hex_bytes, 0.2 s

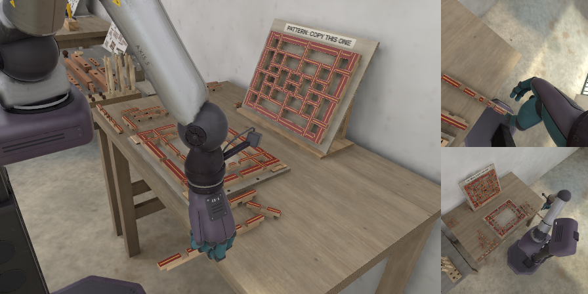R -15 461 466, -30 85 43, 48 53 -70, 35, tips 15 21 124, 24 72 125, 6 72 125, -10 40 66, -21 39 59. Base. Camera 1377, 1 50 87, 100 -3 0

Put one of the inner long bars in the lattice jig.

7FC7EB7ED65C802801A18800800800800800800800800800800800800800800800800800800
